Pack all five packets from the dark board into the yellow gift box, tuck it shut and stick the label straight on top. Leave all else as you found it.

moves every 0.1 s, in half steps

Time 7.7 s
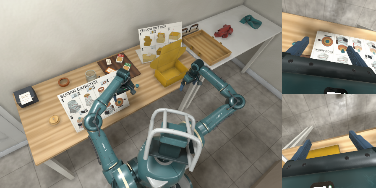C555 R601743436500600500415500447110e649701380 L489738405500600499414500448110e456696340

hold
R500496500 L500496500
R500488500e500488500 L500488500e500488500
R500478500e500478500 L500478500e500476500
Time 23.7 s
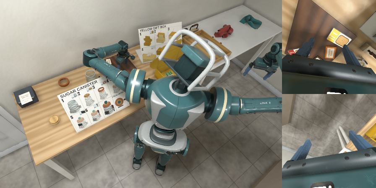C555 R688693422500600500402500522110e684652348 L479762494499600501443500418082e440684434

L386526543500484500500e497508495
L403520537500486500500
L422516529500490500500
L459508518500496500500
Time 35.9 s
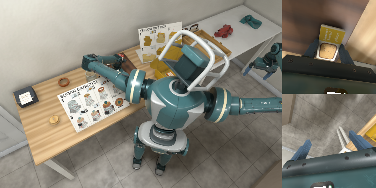C555 R688693422500600499402500522110e684652348 L472785484500600500560500420057e439690431

L498458501
L505442501502504499500e488480484
L539428502506520499500e492476491
L575420504510538501500
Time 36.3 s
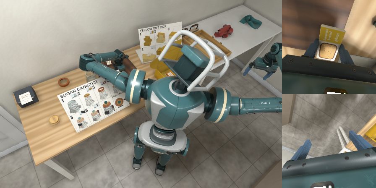C555 R688693422500600500402500522110e684652348 L478771484500600504551503414057e436686428

L599422501512552504500
L607432496512556504500
L613442483509556504500
L615452470503554505500
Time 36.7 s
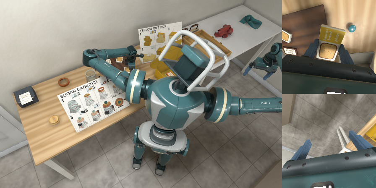C555 R688693422500600499402500522110e684652348 L502757482500599512511512401057e440683434

L615462458498550504500e550478559
L615470451493548504500
L617480450490548503500
L622488459490548503500
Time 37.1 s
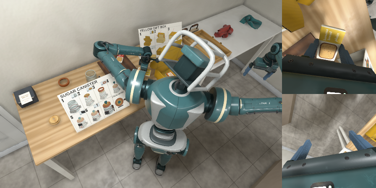C555 R688693422500600499402500522110e684652348 L527751472500600507473506404057e454679448

L625500483492548502500e609492572
L627510509492548502500
L621520534494544501500
L615528552497540499500
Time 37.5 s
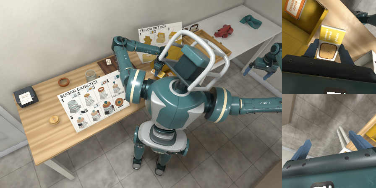C555 R688693422500600499402500522110e684652348 L554754475499600501442500419057e480679462

L608532566499538498500
L601536574499536498500
L598540576500534500500
L591548573502532499500
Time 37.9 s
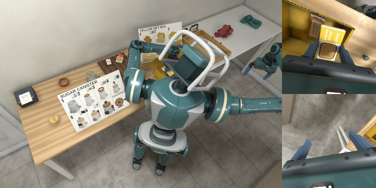C555 R688693422500600499402500522110e684652348 L577762490499600499422499437057e506687466

L571566560502524499500
L548582544502516499500
L523576526503508498500
L505562511
